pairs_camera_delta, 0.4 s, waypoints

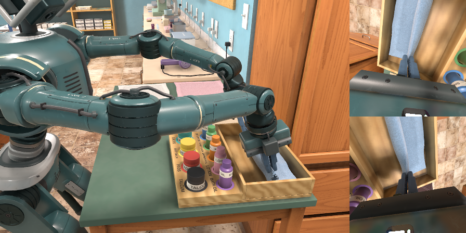R 251 130 737, 32 81 50, 94 -33 -7, 5. L 234 38 923, 33 88 34, -94 34 4, 5. Base. Camera 522, -2 -89 -45

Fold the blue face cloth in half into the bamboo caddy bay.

R: position x=-12 y=+13 z=+5 rotation rx=-0.5 ry=-2.2 rz=+4.4 grip=+1 | L: position x=-13 y=+12 z=+5 rotation rx=-0.8 ry=-1.7 rz=+4.4 grip=+1 | base forward=+0 left=+0 turn_left=+0.0
